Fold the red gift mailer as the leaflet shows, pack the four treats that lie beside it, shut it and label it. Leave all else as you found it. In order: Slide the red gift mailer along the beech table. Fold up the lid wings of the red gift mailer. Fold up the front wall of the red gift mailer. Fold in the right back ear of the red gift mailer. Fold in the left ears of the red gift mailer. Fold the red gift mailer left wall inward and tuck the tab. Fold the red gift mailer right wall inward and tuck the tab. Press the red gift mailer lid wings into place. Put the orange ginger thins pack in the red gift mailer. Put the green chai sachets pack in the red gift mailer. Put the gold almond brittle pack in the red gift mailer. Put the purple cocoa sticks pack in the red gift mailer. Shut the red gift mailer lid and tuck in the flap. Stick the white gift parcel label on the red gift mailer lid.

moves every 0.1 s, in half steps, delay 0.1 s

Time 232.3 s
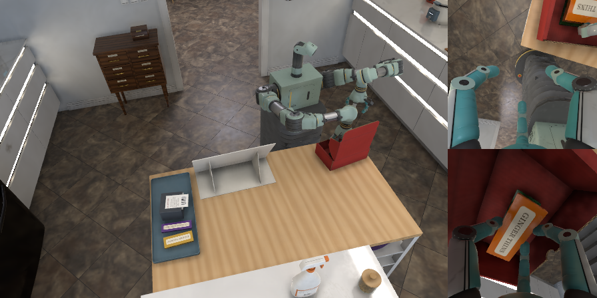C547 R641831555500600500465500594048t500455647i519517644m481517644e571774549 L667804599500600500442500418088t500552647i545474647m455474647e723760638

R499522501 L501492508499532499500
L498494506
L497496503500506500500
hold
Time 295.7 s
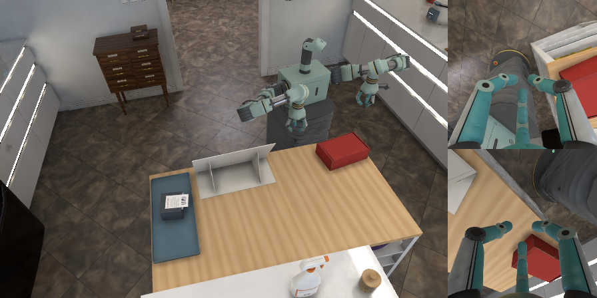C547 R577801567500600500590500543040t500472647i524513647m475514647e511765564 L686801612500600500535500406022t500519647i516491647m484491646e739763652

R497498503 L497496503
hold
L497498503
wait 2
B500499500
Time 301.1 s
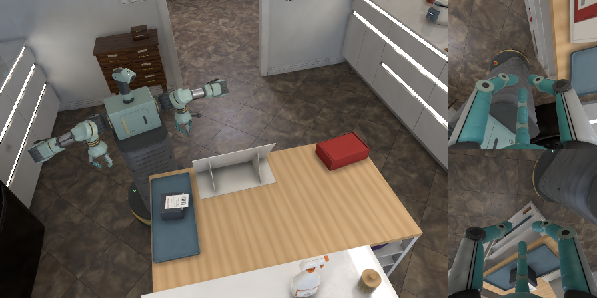C547 R318801518500600500587500550040t500472647i524513647m475514647e254765511 L422801572500600500542500409022t500519647i516491647m484491646e475762617

L502498504 B496480501
B497484501
B498489500
B498494500
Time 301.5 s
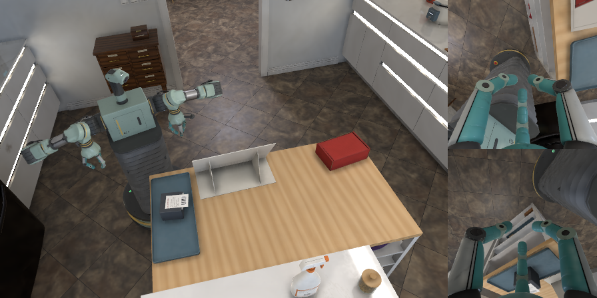C547 R311801517500600500586500550040t500472647i524513647m475514647e246765508 L415801571500600500542500409022t500519647i516491647m484491646e466762615

hold
hold
hold
hold
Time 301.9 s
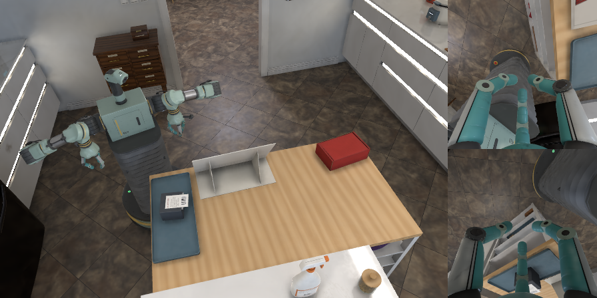C547 R310801517500600500586500550040t500472647i524513647m475514647e244765508 L414801571500600500542500409022t500519647i516491647m484491646e464762615

hold
hold
hold
hold
hold
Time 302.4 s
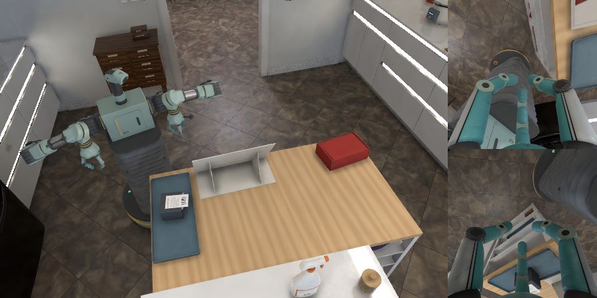C547 R310801517500600500586500550040t500472647i524513647m475514647e244765508 L414801571500600500542500409022t500519647i516491647m484491646e464762615

B500498502
B499495506
B499491512
B498486518
B498481524
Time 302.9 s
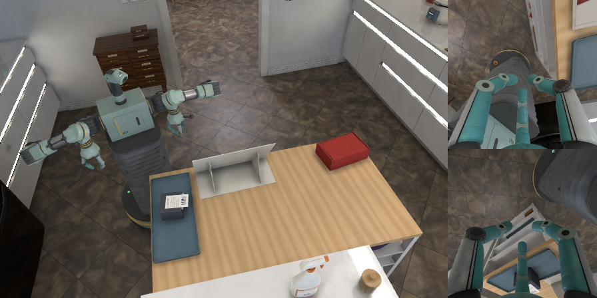C547 R310801516500600500586500552040t500472647i524513647m475514647e244765506 L413801572500600500544500410022t500519647i516491647m484491646e463762617

B497477530
B497473535
B497468541
B497464546
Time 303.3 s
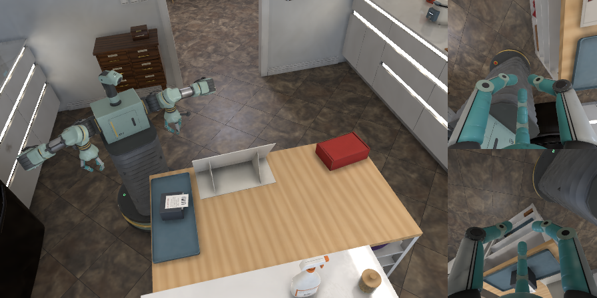C547 R310801512500600500581500558040t500472647i524513647m475514647e245765497 L408801576500600500551500414022t500519647i516491647m484491646e454762625

B496461551
B496457555
B496453560
B496450564
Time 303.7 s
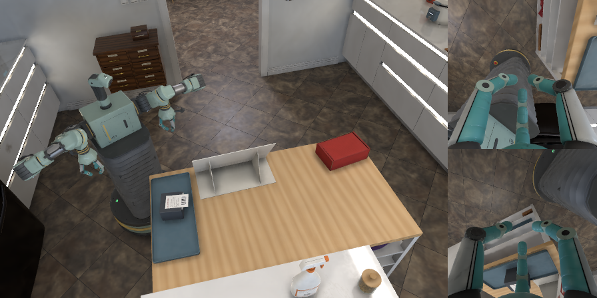C547 R311801505500600500572500569040t500472647i524513647m475514647e248765481 L399801582500600500563500422022t500519647i516491647m484491646e437762637

B496447568
B496444572
B496441576
B496439579
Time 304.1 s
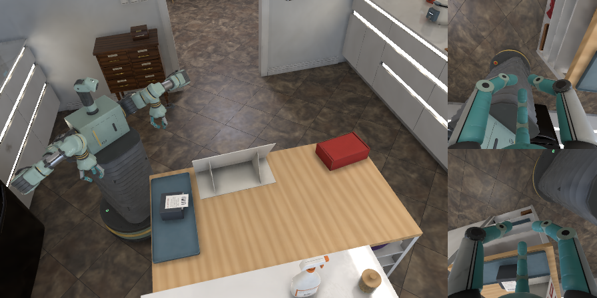C547 R313801496500600500557500582040t500472647i524513647m475514647e256765460 L385801589500600500576500435022t500519647i516491647m484491646e412763650

B496437582
B496435584
B496433586
B496432588
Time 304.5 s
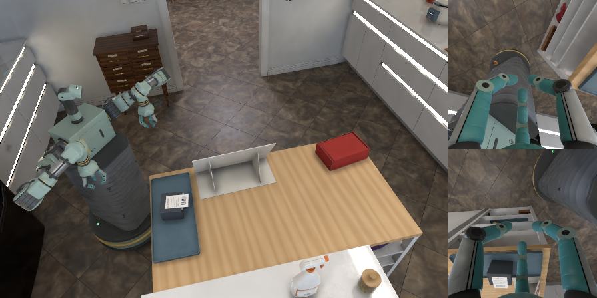C547 R318801486500600500537500593040t500472647i524513647m475514647e271765438 L366801592500600500589500455022t500519647i516491647m484491646e379763658

B496431590
B496430590
B496429591
B496428591
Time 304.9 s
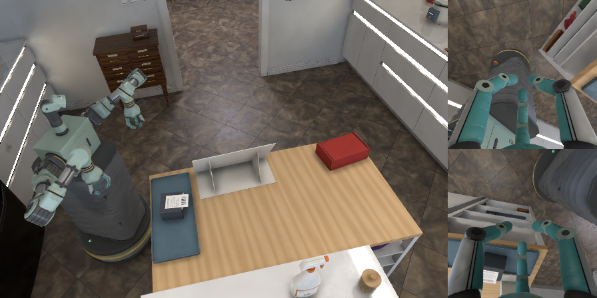C547 R326801476500600500512500599040t500472647i524513647m475514647e293765419 L346801592500600500598500479022t500519647i516491647m484491646e341763658

B496429592
B496429591
B496430590
B496431589
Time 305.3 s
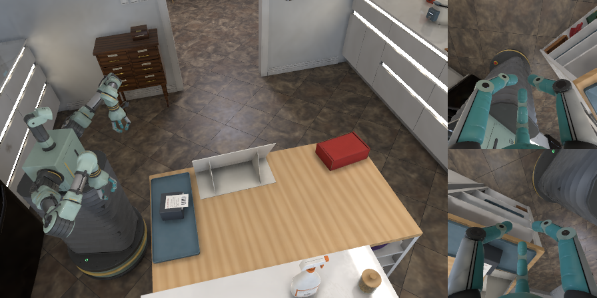C547 R337801468500600500486500599040t500472647i524513647m475514647e320765404 L326801585500600500600500505022t500519647i516491647m484491646e304763649

B496433587
B496434585
B496435583
B496437581
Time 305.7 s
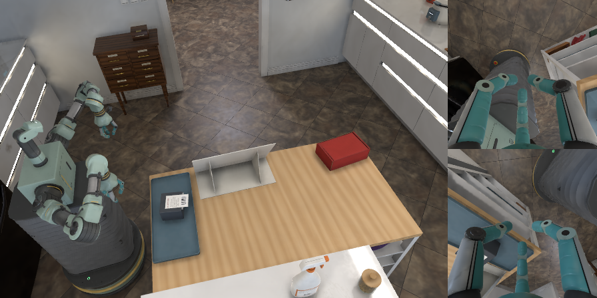C547 R348801464500600500462500593040t500472647i524513647m475514647e348765398 L309801575500600500596500530022t500519647i516491647m484491646e272763631

B496440577
B496443574
B496445570
B496448567
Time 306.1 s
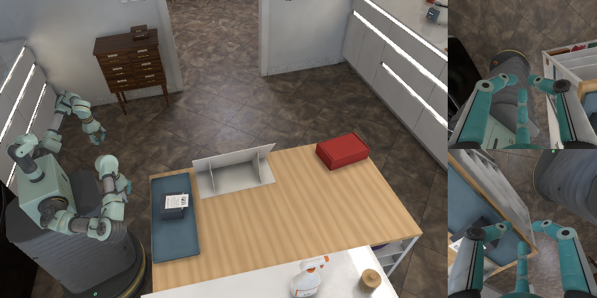C547 R360801463500600500442500582040t500472647i524513647m475514647e374765398 L296801562500600500587500550022t500519647i516491647m484491646e248763608

B496452563
B496455558
B496459553
B497462548
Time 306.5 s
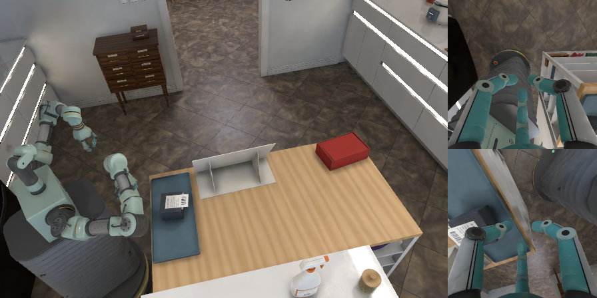C547 R369801464500600500428500570040t500472647i524513647m475514647e394765403 L289801549500600500576500565022t500519647i516491647m484491646e232763586

B497467543
B497470538
B497475533
B498479528
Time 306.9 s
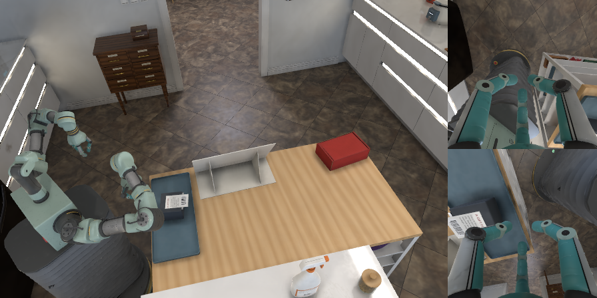C547 R375801465500600500420500560040t500472647i524513647m475514647e408765408 L285801540500600500567500574022t500519647i516491647m484491646e224762570

B498484521
B498488515
B499492510
hold
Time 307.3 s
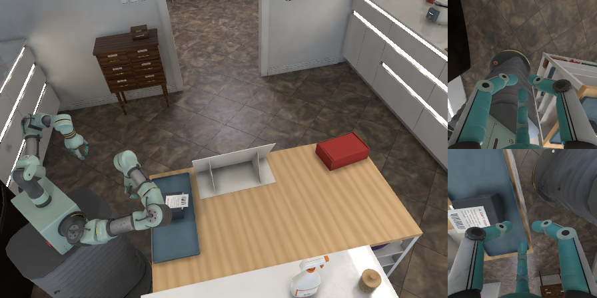C547 R378801466500600500416500555040t500472647i524513647m475514647e415765411 L283801535500600500562500578022t500519647i516491647m484491646e220762561

hold
hold
hold
hold
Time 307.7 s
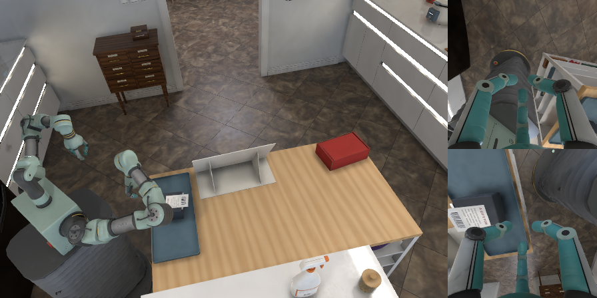C547 R378801467500600500416500554040t500472647i524513647m475514647e416765412 L283801535500600500561500579022t500519647i516491647m484491646e220762559

hold
R541494523508498512500
R584490547516494525500
R626490560521494534500
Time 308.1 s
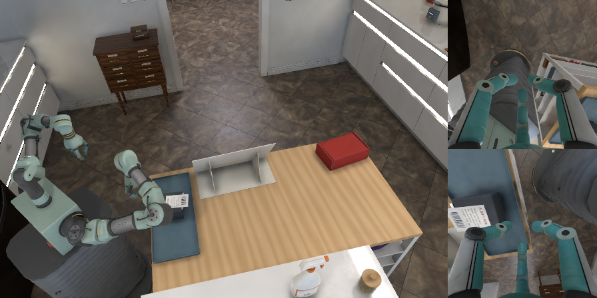C547 R379801467499600501416499554040t500472647i524514647m475514647e416765412 L283801535500600500561500579022t500519647i516491647m484491646e220762559

R642494553524492537500
R650502536524492537500
R653506517525492538500
R653512493524492537500
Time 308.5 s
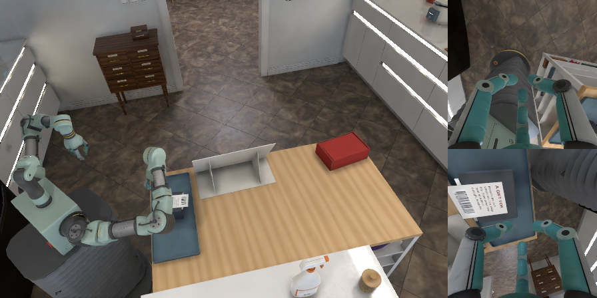C547 R400800477478597512416475549040t500472647i524514647m475514647e417771406 L283801535500600500561500579022t500519647i516491647m484491646e220762560

R650516475522492535500
R639526460519494533500
R620534454517494529500
R577546464513496519500
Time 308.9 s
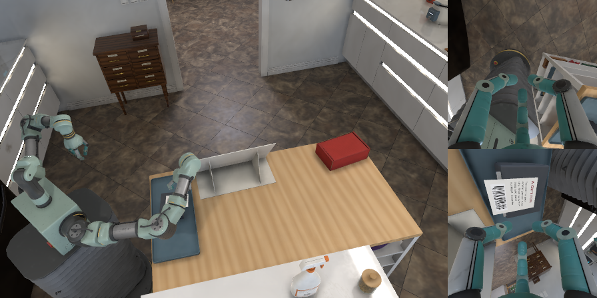C547 R425803476457587522423451541040t500472647i524514647m475514647e418775404 L283801535500600500561500579022t500519647i516491647m484491646e220762559

R535552478
R507542493
R497520497500500500500
hold
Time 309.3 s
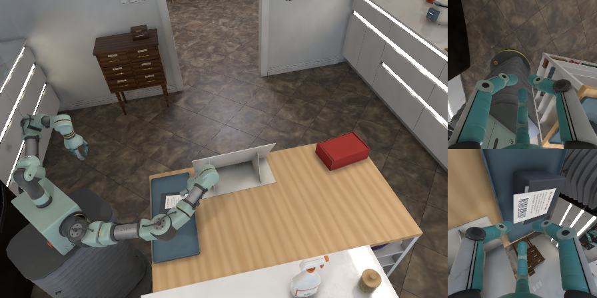C547 R435811471449582526427443536040t500472647i524514647m475514647e419778405 L283801535500600500561500579022t500519647i516491647m484491646e220762559

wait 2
R497498500
hold
R499498501
hold
R497498500
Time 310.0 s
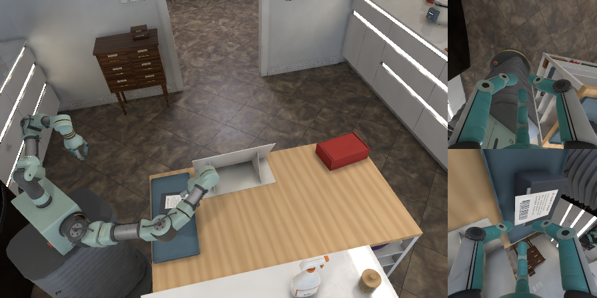C547 R434812471449582526427443536040t500472647i524514647m475514647e419779405 L283801535500600500561500579022t500519647i516491647m484491646e220762559

hold
hold
hold
R493518499
R487538499
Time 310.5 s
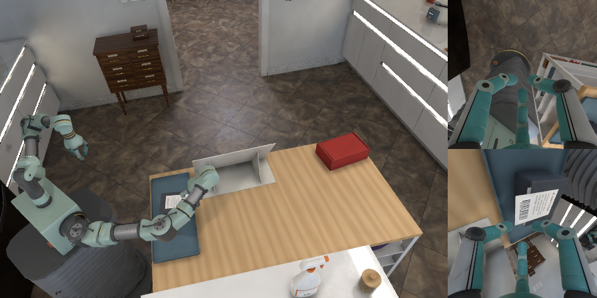C547 R434812471449582526427443536040t500472647i524514647m475514647e419779405 L283801535500600500561500579022t500519647i516491647m484491646e220762559

R483554498500502500500
R481556497
R477546496
R471532496
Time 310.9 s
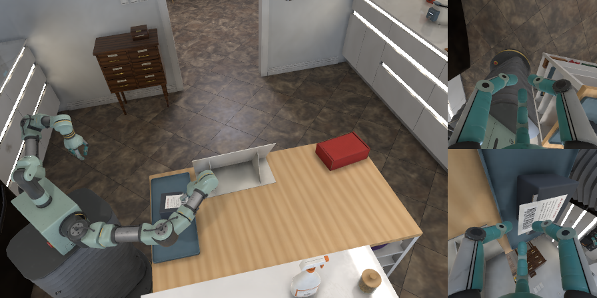C547 R432820471449582526427443537040t500472647i524514647m475514647e419784402 L283801535500600500561500579022t500519647i516491647m484491646e220762559

R466514499
R466504499
R474500499
Ri502500501
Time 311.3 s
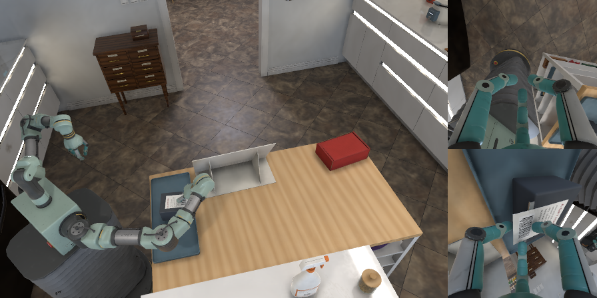C547 R427823471449582526427443537039t500472647i522514646m475514647e419787398 L283801535500600500561500579022t500519647i516491647m484491646e220762559

Ri503500501
R496500499
Rm501500500
Ri504500501
Rt500505500i498497501m504497500
Rm504497500
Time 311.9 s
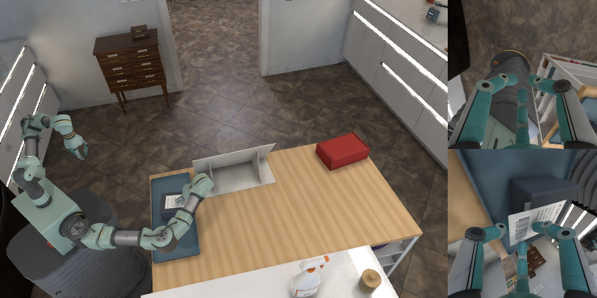C547 R426823471449582526427442537039t500472647i523514646m476514647e419787397 L283801535500600500561500579022t500519647i516491647m484491646e220762560

R499498499t500505500i497497500m504497500
R499498499t500501500i495496500m505497500
hold
R499498499i495496499m505496499
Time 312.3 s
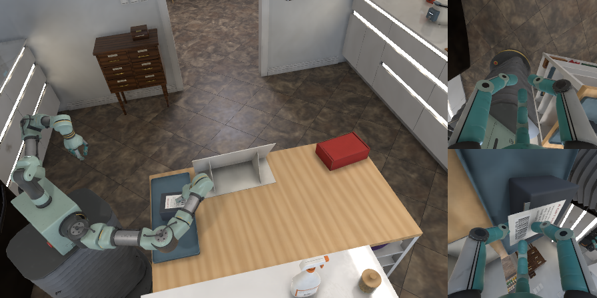C547 R426823471449582526427442537033t500475647i521513647m479513647e419787397 L283801535500600500561500579022t500519647i516491647m484491646e220762559

R499498499i494496499m506496499
R499496499i494496499m505496499
Ri495496499m505496499
R499496499i495496499m505496499
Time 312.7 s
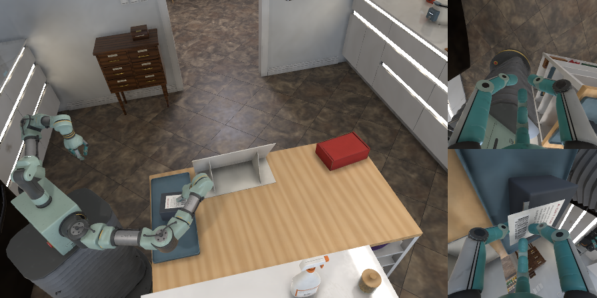C547 R426823471449582526427442537026t500475647i516510647m484511647e419787397 L283801535500600500561500579022t500519647i516491647m484491646e220762559

R499496499i496496500m504496500
R500494497i496497500m504496500
Ri496497500m505495499
R500496497i495497500m506495499
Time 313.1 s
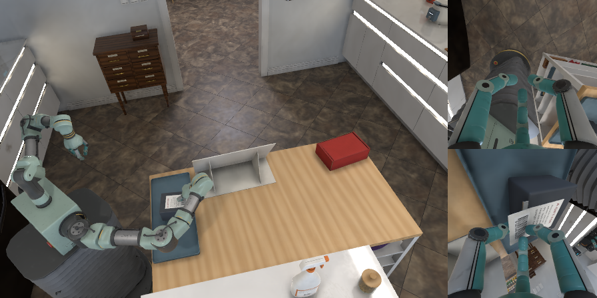C547 R426822471449582526427442537020t500475647i511507647m487510648e419787397 L283801535500600500561500579022t500519647i516491647m484491646e220762559

R500496497i495497500m506495499
R500496497i495496499m505495499
R500496497i495496499m505495499
R500496497m506494499
